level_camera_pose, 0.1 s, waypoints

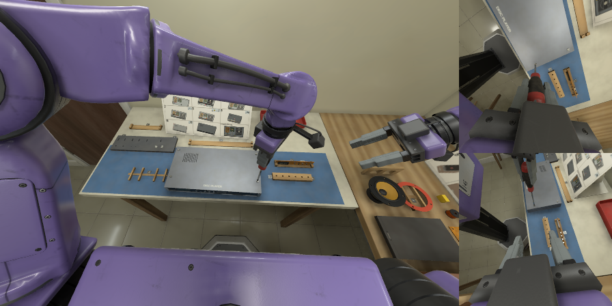R 344 331 227, -70 71 5, 7 0 100, 55. L 106 379 244, 0 100 0, 64 0 77, 30. Base. Head 2 55. Camera 589, 0 82 57, 100 0 0
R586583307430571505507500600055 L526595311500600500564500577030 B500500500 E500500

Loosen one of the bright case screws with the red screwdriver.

R586583307430571505506500600055 L527595311500600500598500480000 E499500
